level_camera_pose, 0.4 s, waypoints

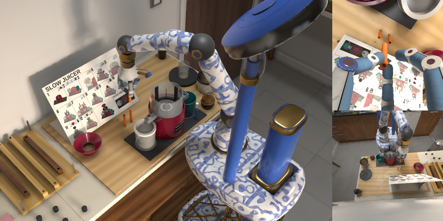R -159 1181 1274, -2 100 0, -73 -1 -69, 17, tips 0 -14 146, 19 11 147, -12 7 146. Base. Camera 1433, 0 72 70, 100 0 0
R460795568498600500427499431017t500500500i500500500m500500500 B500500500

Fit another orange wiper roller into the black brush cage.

R488768556499600500417500444002t500503499i500501500m503496498
